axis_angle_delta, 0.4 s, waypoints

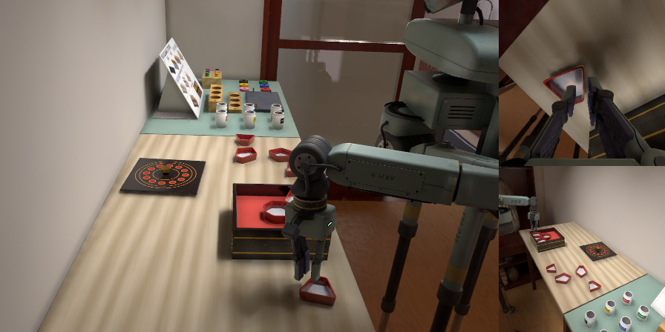R 480 243 54, -8 6 -100, 78 -62 -10, 18. Base. Camera 650 952 621, -5 -90 -43, -100 3 4

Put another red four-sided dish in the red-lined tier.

position: 0.0 0.0 -2.7
base: 0.0 0.0 0.0
